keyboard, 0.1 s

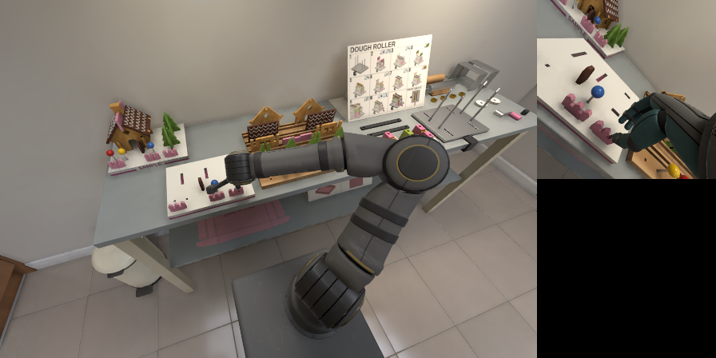R -98 535 404, 1 100 2, -27 -1 96, 17, tips 13 25 104, 18 54 106, 3 54 105. Base. Head -18 52. Camera 1473, 0 79 62, 100 0 0

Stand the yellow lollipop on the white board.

> d20 r4 w9
